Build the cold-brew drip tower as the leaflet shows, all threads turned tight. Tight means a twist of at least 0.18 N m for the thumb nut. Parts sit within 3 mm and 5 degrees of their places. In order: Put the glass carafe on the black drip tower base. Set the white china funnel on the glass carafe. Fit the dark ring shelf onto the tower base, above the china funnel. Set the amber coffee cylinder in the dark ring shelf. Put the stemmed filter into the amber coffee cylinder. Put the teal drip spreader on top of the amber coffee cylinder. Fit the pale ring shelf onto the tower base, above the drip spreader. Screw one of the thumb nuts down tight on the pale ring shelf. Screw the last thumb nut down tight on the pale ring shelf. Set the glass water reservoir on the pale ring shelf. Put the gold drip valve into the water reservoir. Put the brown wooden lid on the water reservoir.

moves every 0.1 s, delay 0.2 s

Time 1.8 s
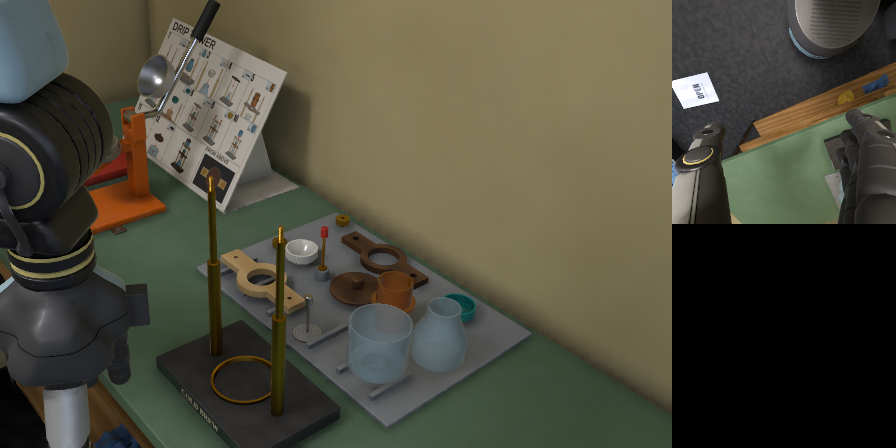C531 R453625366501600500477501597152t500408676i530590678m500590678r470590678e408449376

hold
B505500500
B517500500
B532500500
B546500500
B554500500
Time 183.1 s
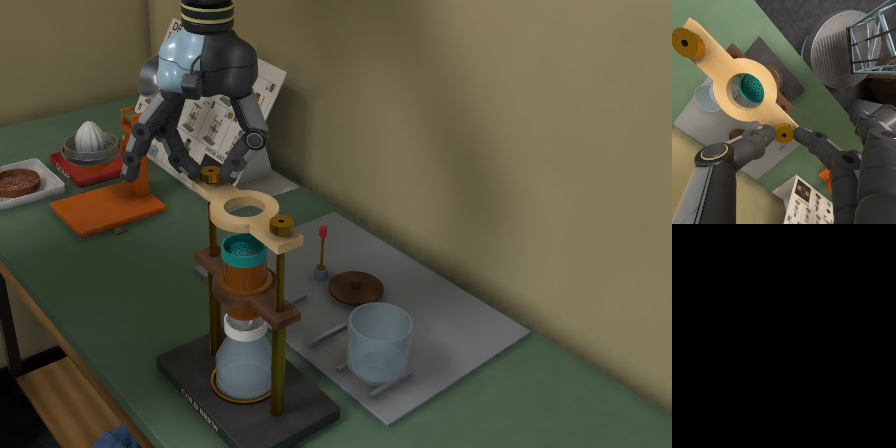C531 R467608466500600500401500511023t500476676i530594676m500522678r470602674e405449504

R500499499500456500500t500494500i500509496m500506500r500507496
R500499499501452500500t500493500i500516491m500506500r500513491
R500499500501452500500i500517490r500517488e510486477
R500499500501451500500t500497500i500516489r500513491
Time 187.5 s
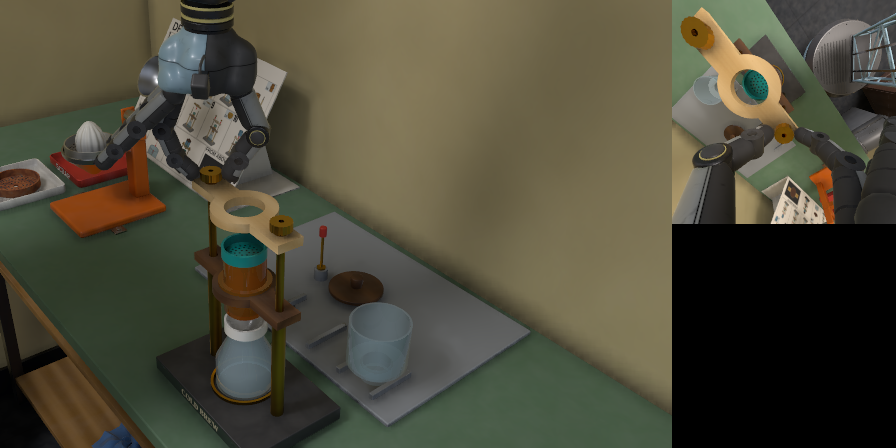C531 R468608466500600500400500501025t500475676i530625657m500523678r470624657e437436423

Rt500506498i500495504m500491497r500496504
Rt500508497i500492507m500487496r500491507
R500499500500508500500i500492506r500491507
R500499500500529500500t500508497i500492506m500488496r500492506
R500500500500548500500t500508498i500492506r500492506
R500499501500556500500i500492505r500492505e488493529
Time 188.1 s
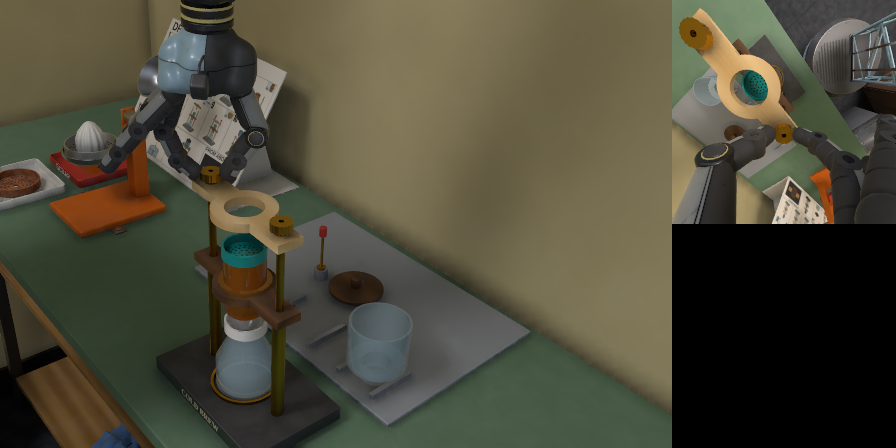C531 R467608466500600500400500505021t500477675i530618663m500521677r470617664e437436424

R500499500499557500500i500492505r500492505
R500500500499556500500i500492505r500492505
R501500500499556500500i500492505r500492505
R501500500499556500500i500492505r500492504
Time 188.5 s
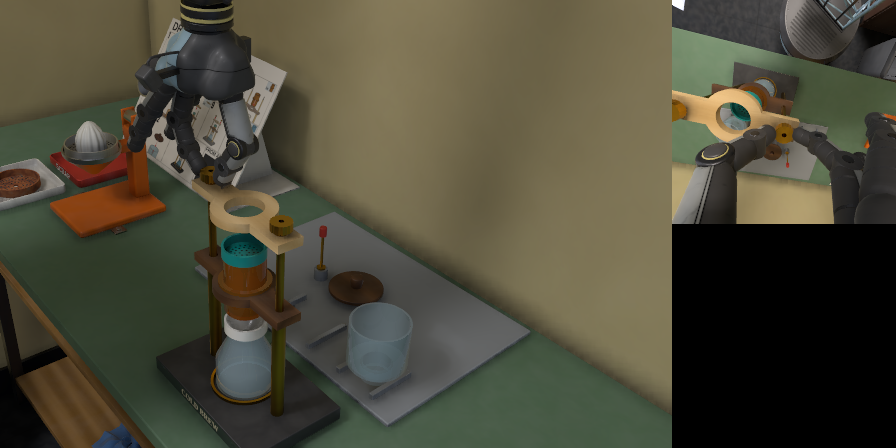C531 R467608466500600500430499572021t500477676i530608669m500521677r470607670e433433434

R500500500499557499500i500494503r500496502
R501500500499557499500i500497501m500487496r500497501
R501500500500556500500r500497501
R501500499500556500500i500498501
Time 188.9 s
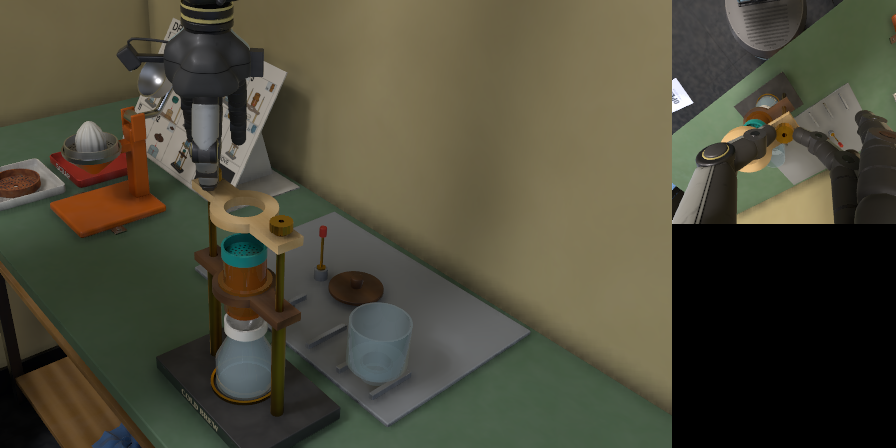C531 R467608466500600500505500600020t500478676i530600675m500521677r470599675e429432444

R501500499500556500500i500496501m500488496r500497501
R500500500499556500500
R501500499499556500500
R500500499499556500500
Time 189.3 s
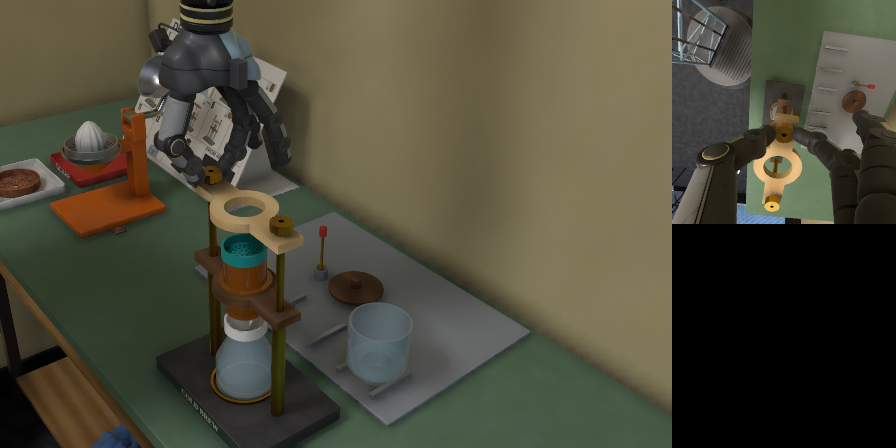C531 R467608467500600500577500564020t500477676i530597676m500521677r470596676e426432453

R500500499499556500500
R500500499499556500500
R500500499500556500500
R500500499500556500500
